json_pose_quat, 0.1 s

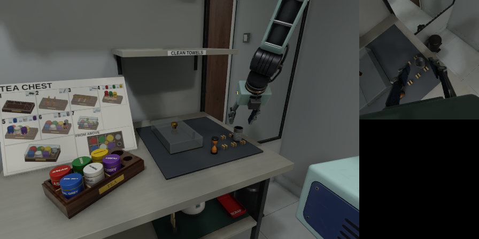R 586 -67 116, 55 -17 -82, -30 -95 0, 62. Camera -45 353 393, 90 -24 -36, -26 -97 0
{"arm": {"position": [0.586, -0.067, 0.116], "rotation": [0.046, 0.943, -0.144, 0.298], "gripper": 0.062}}

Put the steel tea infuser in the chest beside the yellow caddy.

{"arm": {"position": [0.591, -0.068, 0.101]}}
